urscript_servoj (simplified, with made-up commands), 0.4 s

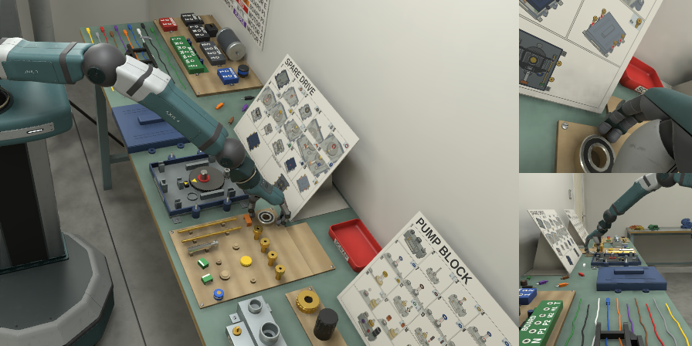R joints -56 70 56 17 0, 471 637 15, 1 1 -100, 56 83 1, 59, tips 15 10 124, 24 84 125, 7 84 125. Torso joints 677. Base. Camera 1366 91 1109, -65 36 -67, 39 91 12
servoj([-0.9777, 1.2153, 0.9733, 0.2933, -0.0031])
rq_move(97)
set_thumb([0.015, 0.010, 0.124])
set_index([0.024, 0.084, 0.125])
set_middle([0.007, 0.084, 0.125])
set_torso([0.677])
set_base([0.000, 0.000, 0.0000])

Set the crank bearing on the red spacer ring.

rq_move(147)
set_thumb([0.016, 0.018, 0.124])
set_index([0.024, 0.073, 0.126])
set_middle([0.007, 0.073, 0.126])
set_base([0.000, 0.000, 0.0001])
